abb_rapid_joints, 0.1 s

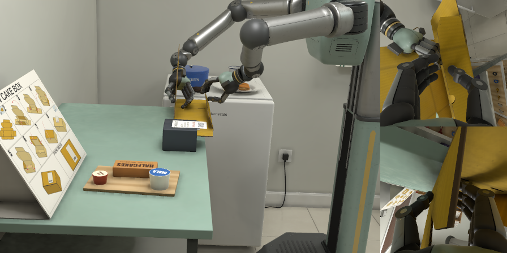R joints 87 31 -128 66 -4 48 -46, 632 -82 39, -4 80 -60, -93 -25 -27, 39, tips 0 -29 145, 23 24 144, 0 28 147, -23 28 147. L joints 83 22 -118 119 -14 -63 116, 514 -71 75, 71 -41 -58, -50 29 -82, 18, tips 0 18 143, 23 -18 145, 0 -18 145, -23 -18 145. Torso joints 802. Base. Camera 637 1938 559, -2 -95 -30, -100 1 4
T_ROB_R: MoveAbsJ [86.6,30.7,-128.2,66.5,-3.8,47.8,-45.8], vmax, fine, tool0;
T_ROB_R: g_MoveTo 39.4;
T_ROB_R: Set_thumb [0.0,-29.4,145.0];
T_ROB_R: Set_index [23.0,23.6,143.9];
T_ROB_R: Set_middle [0.0,27.7,146.7];
T_ROB_R: Set_ring [-23.0,27.9,147.1];
T_ROB_L: MoveAbsJ [82.7,21.6,-118.0,118.5,-14.3,-62.7,116.1], vmax, fine, tool0;
T_ROB_L: g_MoveTo 18.0;
T_ROB_L: Set_thumb [0.0,17.6,142.9];
T_ROB_L: Set_index [23.0,-18.4,145.3];
T_ROB_L: Set_middle [0.0,-18.1,145.3];
T_ROB_L: Set_ring [-23.0,-18.1,145.4];
Set_torso [802.0];
Set_base [0.0,0.0,0.0];

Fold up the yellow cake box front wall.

T_ROB_R: MoveAbsJ [85.0,30.6,-128.7,66.0,-4.0,47.6,-45.9], vmax, fine, tool0;
T_ROB_R: g_MoveTo 38.0;
T_ROB_R: Set_thumb [0.0,-28.0,144.1];
T_ROB_R: Set_index [23.0,72.0,143.0];
T_ROB_R: Set_middle [0.0,27.8,146.9];
T_ROB_R: Set_ring [-23.0,28.3,147.1];
T_ROB_L: MoveAbsJ [83.5,21.0,-119.6,117.7,-11.5,-62.4,115.0], vmax, fine, tool0;
T_ROB_L: g_MoveTo 6.9;
T_ROB_L: Set_thumb [0.0,9.5,140.9];
T_ROB_L: Set_index [23.0,-14.3,144.9];
T_ROB_L: Set_middle [0.0,-15.0,144.7];
T_ROB_L: Set_ring [-23.0,-14.9,144.7];
Set_torso [800.9];
